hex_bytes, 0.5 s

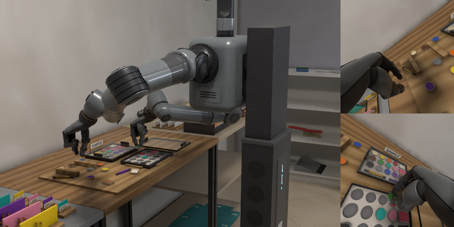R -140 531 1874, 0 100 1, -67 -1 74, 0, tips 15 36 124, 24 58 125, 6 45 63, -14 42 57. L -338 481 1583, -1 100 0, 91 1 -42, 3, tips 17 -32 124, 25 -60 125, 6 -44 75, -13 -40 67. Base. Camera 611, 0 21 98, 100 1 0

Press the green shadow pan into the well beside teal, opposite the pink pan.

9505F593E800800800FE5800800800800800800800800800800800800800800800800800800F80800800800800800800800800800800800800800800800
